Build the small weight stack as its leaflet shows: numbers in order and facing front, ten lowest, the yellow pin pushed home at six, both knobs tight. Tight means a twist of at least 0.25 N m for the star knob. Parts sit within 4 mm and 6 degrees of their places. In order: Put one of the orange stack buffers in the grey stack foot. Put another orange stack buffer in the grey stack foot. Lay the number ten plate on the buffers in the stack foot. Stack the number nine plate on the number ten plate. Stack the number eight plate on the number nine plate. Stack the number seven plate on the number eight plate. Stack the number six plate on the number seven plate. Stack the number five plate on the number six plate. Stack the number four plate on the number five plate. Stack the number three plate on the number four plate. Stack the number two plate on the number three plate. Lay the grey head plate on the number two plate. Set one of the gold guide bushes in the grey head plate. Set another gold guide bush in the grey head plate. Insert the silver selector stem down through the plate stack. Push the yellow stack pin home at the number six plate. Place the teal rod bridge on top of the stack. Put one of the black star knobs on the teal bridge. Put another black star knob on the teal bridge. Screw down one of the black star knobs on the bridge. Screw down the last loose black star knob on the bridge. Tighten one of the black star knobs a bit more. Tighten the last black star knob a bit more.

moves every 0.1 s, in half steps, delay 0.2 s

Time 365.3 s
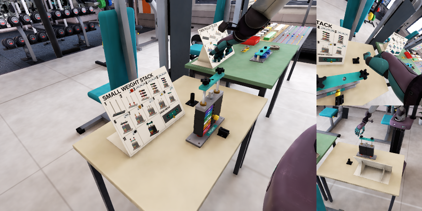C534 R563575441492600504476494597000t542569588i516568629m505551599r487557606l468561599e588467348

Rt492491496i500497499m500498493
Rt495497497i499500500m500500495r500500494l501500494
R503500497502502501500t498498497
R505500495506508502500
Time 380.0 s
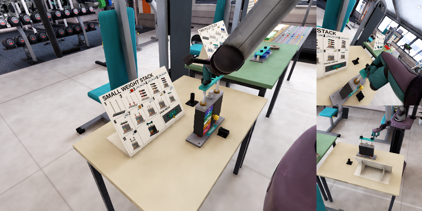C534 R539583412495594533512468594000t521544580i518544623m506544574r490540566l478539560e584469350

R518500530
R528498525i499506502
R536498512i499507502
R543498502
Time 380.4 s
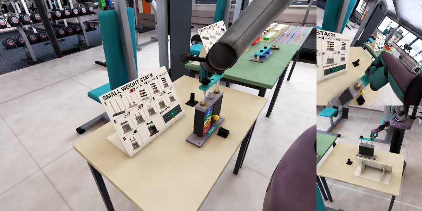C534 R539583417495594533512468594000t521543580i518543623m506544574r490540566l478539560e586470352

R545500488i499504501
R541500474500500500500i499504501
R529500465
R514500458
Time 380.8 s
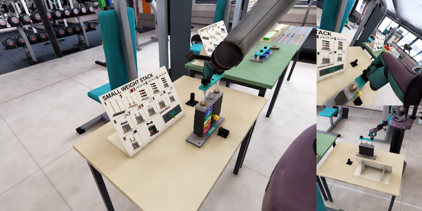C534 R545583418495594533512467594000t521544580i517549625m506544574r490540566l478539560e589469350

R499500460
R485500465i500501500
R474500474
R466500482i499500500
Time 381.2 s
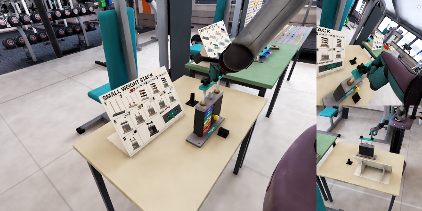C534 R547583412495594533512467594000t521544580i517550625m506544574r490540566l478539560e589468348

R462500495
R460500507e486512519
R467500522i500501500
R474500532
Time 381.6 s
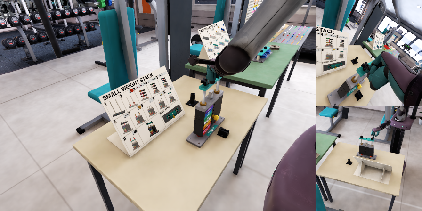C534 R542583410495594533512468594000t521544580i517548625m506544574r490540566l478539560e585468350

R488498536
R502498536i499503501
R518498530
R531498523
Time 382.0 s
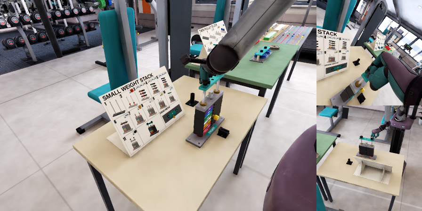C534 R538583415495594533512468594000t521544580i518544623m506544574r490540566l478539560e585470352

R532500511i499505501
R529500502i499505501
Ri499505501
R514500496i499505501
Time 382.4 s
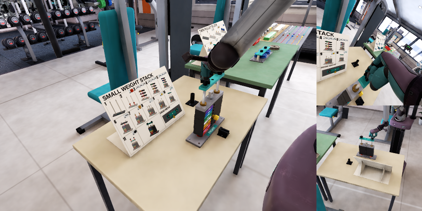C534 R541583419495594533512468594000t521544580i517546624m506544574r490540566l478539560e587470352

Ri499506501
hold
hold
hold
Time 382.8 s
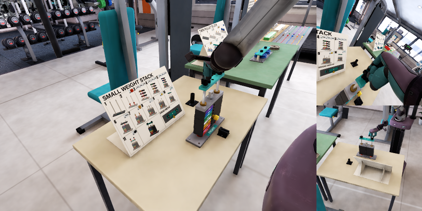C534 R542583419495594533512468594000t521544580i517549625m506544574r490540566l478539560e587470352

R509500496
R516500494
R525500486
R530500475i499505501
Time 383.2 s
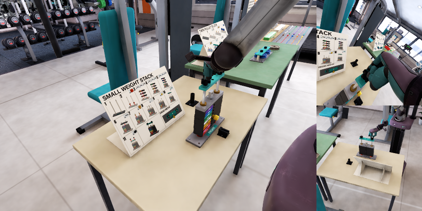C534 R542583419495594533512468594000t521544580i517549625m506544574r490540566l478539560e587470352

R526500466
R516500459
R499500460i499502500e502496492
R485500465
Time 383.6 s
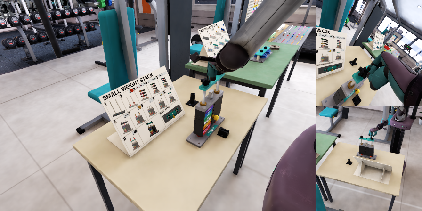C534 R547583415495594533512467594000t521544580i516552626m506544574r490540566l478539560e589468349

R472500473
R463500485i500499499
R457500498
R457498513
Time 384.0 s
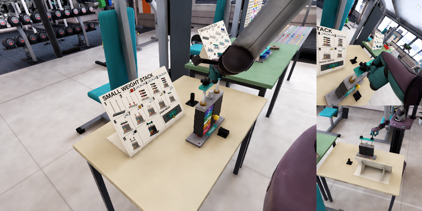C534 R545583410495594533513468594000t521544580i516552626m506544574r490540566l478539560e588468349

R466498526
R478498533
R494500536
R509498536
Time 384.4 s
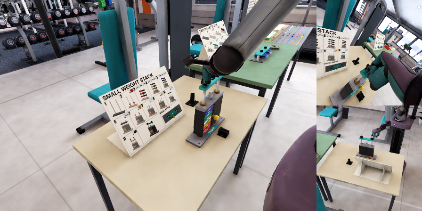C534 R538583412495594533512468594000t521544580i517547624m506544574r490540566l478539560e585470352

R523498529
R533500522i499507502
R541500508i498508502
R543500494i498508502
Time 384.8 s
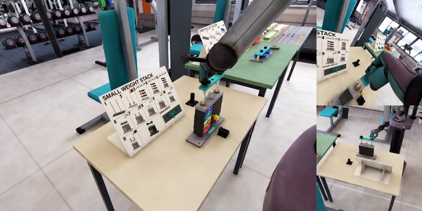C534 R539583418495594533512468594000t521544580i517546624m506544574r490540566l478539560e586471352

R541500480i498508502e524492488
R534500470i499507501
R521498462
R507500460
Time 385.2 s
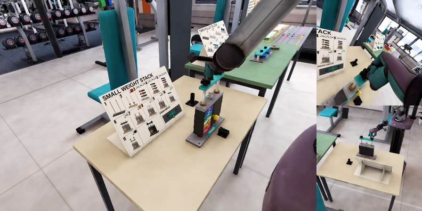C534 R545583417495594533512468594000t521544580i516552626m506544574r490540566l478539560e589469351

R492500462i500501500
R478500469
R469500479
R457500490i500499499
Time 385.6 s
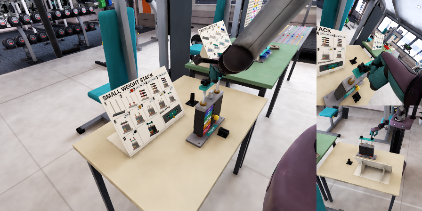C534 R547583412495594533512467594000t521544580i516555626m506544574r490540566l478539560e589468349

R453500505i500499499
R455500520i500501500
R470500531i499504501
R485498537i499506501
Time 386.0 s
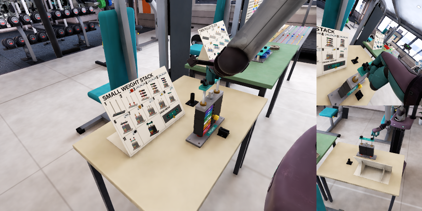C534 R541584410495594533512468594000t521544580i517548624m506544574r490540566l478539560e585469351

R502498536e509510513
R515498534
R531498523i498508502
R538500513
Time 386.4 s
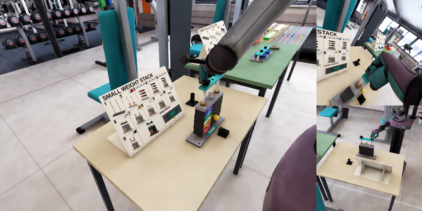C534 R538584416495594533512468594000t521544580i517546624m506544574r490540566l478539560e585471353

R537498502i498509502
R530500496i498509502
R519500493
hold
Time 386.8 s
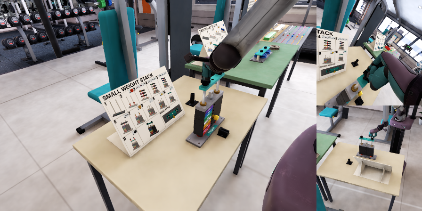C534 R543584418495594533512468594000t521544580i517550625m506544574r490540566l478539560e588471352

hold
hold
R505494497i499504500
R505488497i499503500
R505478497
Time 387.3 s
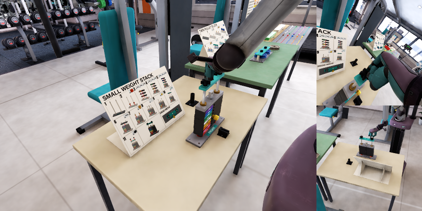C534 R544584418495594533512468594000t521544580i516552626m506544574r490540566l478539560e589470352

R503470497i499502500
R501464496i500501500
R501464496i500499500
R501470498i500498500
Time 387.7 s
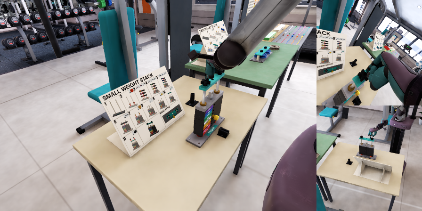C534 R544580418495594533512468594000t521544580i517551625m506544574r490540566l478539560e588467348

R501478498
Ri500498499
Ri500499500
hold
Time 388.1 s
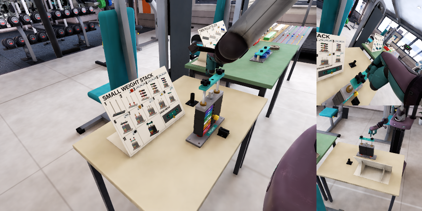C534 R544576418495594533512468594000t521544580i517548625m506544574r490540566l478539560e588465344

hold
Rt500500502i500502501
Rt499498517i499515503m500501511
Rt497481538i501536504m499510532
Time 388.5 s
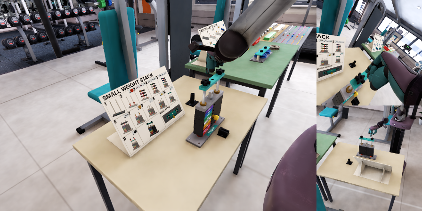C534 R544575418495594533512468594000t521544581i517548625m506544574r490540566l478539560e588464343

Rt495458541i505550500m499539547
Rt496448525i504544497m501559538l501500500
Rt497460507i506526496m502552519
Rt499481499i504514496m501528503
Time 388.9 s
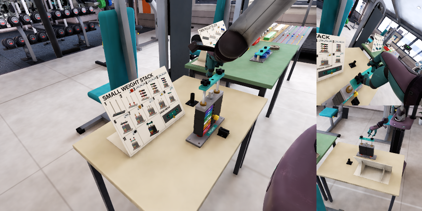C534 R544575418495594533512468594061t516509625i520592628m505577622r490540566l478539560e588464344

Rt500494499m500510499
Rt500498499
R502498499500498500500t500507501i500495500m500493500
R502498499500492500500t500515501i500491500m500488500
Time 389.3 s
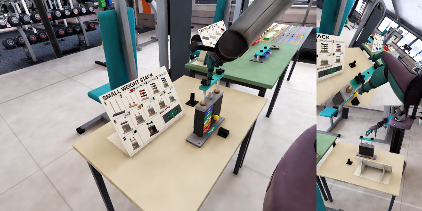C534 R544575418495594533512468594096t515489624i524602626m506606625r490540566l479539560e588464344

R502498499498482499500t500515501i500492499m500488500
R502498499496466499500t500512500m500488500e539500488
R502498499494450498500t500511500i500494499m500488500
R502500499494434498500t500513500i500489500m500488500
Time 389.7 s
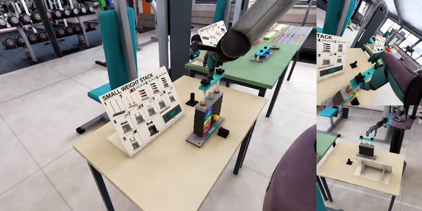C534 R544575418492595532503469595072t515505625i524592625m506592625r490540566l479539560e590464342

R503500497492424498500i500488500m500488500
R503502497491418495500t500503500i500489500m500495500
R503500497491416493500t500502500i500495500m500495500
R502500499493416494500t500499500i500499500m500499500
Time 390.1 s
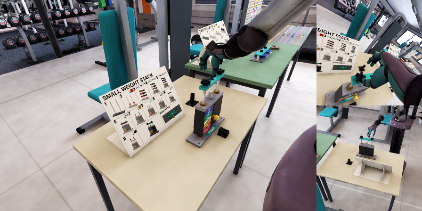C534 R543576417483596522464473589047t515517625i524579625m506578625r490540566l479539560e606467341

R504498501495416495500t500510499i500496500m500494499r500500498l500501498
R504498501497416495500t500500499i500499500m500499500r500500499l500500499e613608532
R502498501498416493500t500511498i500493499m500494499r500500499l500500499
R498498499498416493500t500497500i500501500m500501500r500500501l500500501
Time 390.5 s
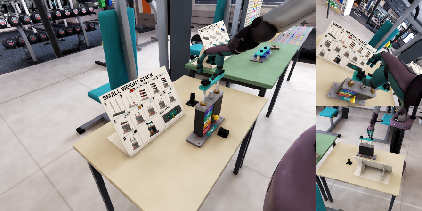C534 R544576417480598509425479563038t515521624i524575625m506574625r490540565l478539559e628482345

R496498499498416491500i500501500e526590555
R496500499500416492500
R497500497500416492500
R497500497503418490500
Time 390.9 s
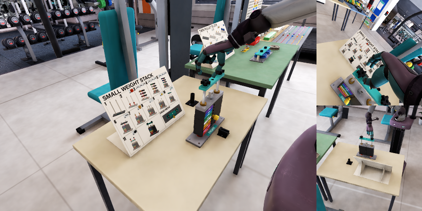C534 R543576417483599499403484519041t515519624i524575625m506575625r490540566l478539560e634498354

R495500495503418490500
R495500495505416491500
R493500494505416491500
R493500494504416493500
